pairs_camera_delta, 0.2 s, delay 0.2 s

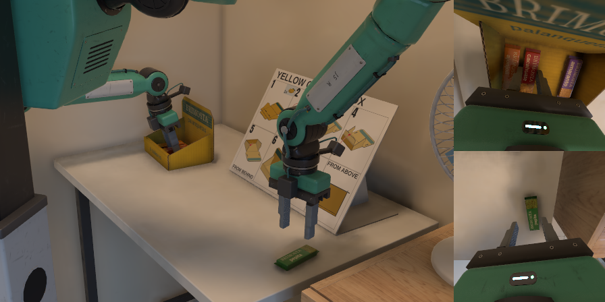R 135 146 1091, 0 93 36, 70 26 -67, 50. L -154 -11 1640, 24 86 46, 47 31 -82, 29. Base. Camera 594, 1 -93 -36

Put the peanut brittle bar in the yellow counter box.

R: position x=+0 y=+2 z=+0 rotation rx=+0.6 ry=+0.6 rz=-0.1 grip=-4 | L: position x=+0 y=-1 z=+2 rotation rx=+0.0 ry=+0.0 rz=+0.0 grip=+15 | base forward=+0 left=+0 turn_left=+0.0
